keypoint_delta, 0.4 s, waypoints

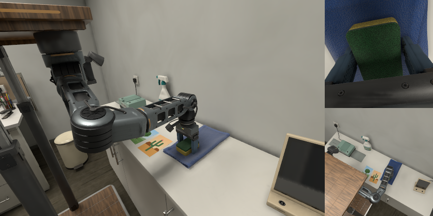R 77 447 568, 0 100 0, -63 0 78, 75. Camera 471, -3 39 92, 100 9 0

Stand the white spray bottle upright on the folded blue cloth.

R499477502504501499498500506
